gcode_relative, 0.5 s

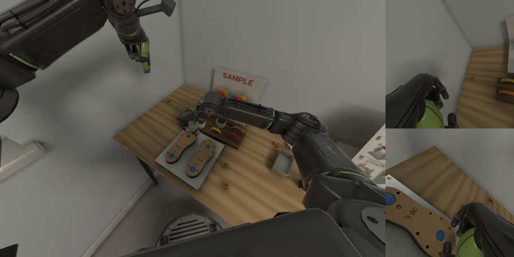R 486 -77 56, -5 -7 -100, 70 71 -8, 17, tips 17 25 106, 17 71 108, 6 43 74, -10 41 64, -21 40 58. L 571 47 331, 0 0 -100, -100 0 0, 16, tips 17 -25 106, 17 -69 107, 6 -44 74, -10 -40 66, -21 -39 59. Base. Head -11 49. Camera 100 -16 534, 64 -13 -75, -20 -98 0

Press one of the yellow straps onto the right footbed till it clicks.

T1 G91 G1 X0.7 Y-1.1 Z1.5 A0.0 B0.0 C0.0 S27.7
T1 M100 (thumb) 1.3 -11.0 13.5
T1 M100 (index) -1.6 14.5 14.9
T1 M100 (ring) 0.1 -0.3 2.0
T1 M100 (little) 0.6 -1.0 1.5
T2 G91 G1 X0.0 Y0.0 Z0.0 A0.0 B0.0 C0.0 S16.0
